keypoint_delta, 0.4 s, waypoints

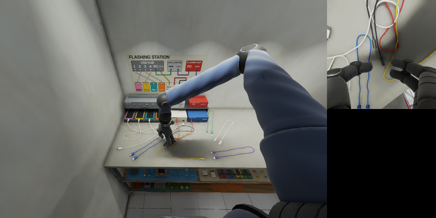R 10 710 473, 1 100 -1, 63 -1 -77, 42, tips 0 -33 159, 15 32 160, -15 32 160. Base. Camera 760, 0 65 76, 100 0 0

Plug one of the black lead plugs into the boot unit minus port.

R505507505484499486513500520t500500500i500500500m500500500 B500500500
